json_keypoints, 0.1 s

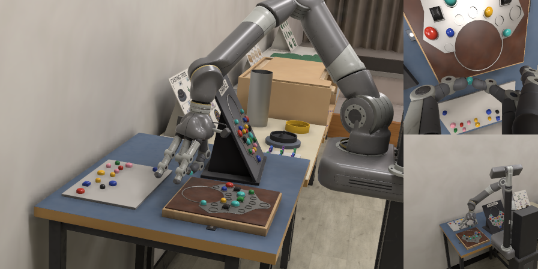R 519 196 912, 5 13 -99, 27 95 14, 8, tips 0 -19 158, 30 110 168, 0 13 160, -30 113 167. Camera 74 1777 1525, 24 -93 -29, -96 -28 8
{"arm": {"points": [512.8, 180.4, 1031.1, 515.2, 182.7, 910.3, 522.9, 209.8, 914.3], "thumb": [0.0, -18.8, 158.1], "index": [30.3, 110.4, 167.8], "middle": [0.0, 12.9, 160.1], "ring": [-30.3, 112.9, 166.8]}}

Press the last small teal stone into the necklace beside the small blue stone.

{"arm": {"points": [473.9, 163.6, 1024.4, 474.6, 170.7, 904.2, 478.0, 190.2, 907.0], "thumb": [0.0, -16.6, 157.0], "index": [30.3, 110.3, 167.9], "middle": [0.0, 9.3, 158.4], "ring": [-30.3, 115.8, 164.6]}}
